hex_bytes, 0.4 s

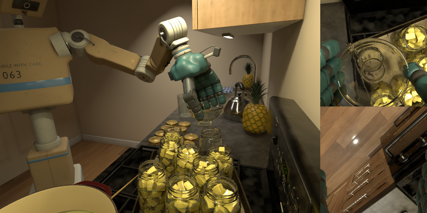R -600 254 251, 0 100 0, 92 0 38, 156, tips 0 -96 181, 43 93 184, 14 93 184, -14 93 184, -43 93 184. L 135 191 624, 34 92 -18, -48 0 -88, 103, tips 0 65 181, 43 -64 183, 14 -64 183, -14 -64 183, -43 -64 183. Camera 447, -2 28 96, 100 6 0

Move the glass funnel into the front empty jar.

8007FF8008008008000008008008008008008008008008008008008008008008008517CC88782180B81170C8007ED7FF80081980080081A8008008197F3800819800
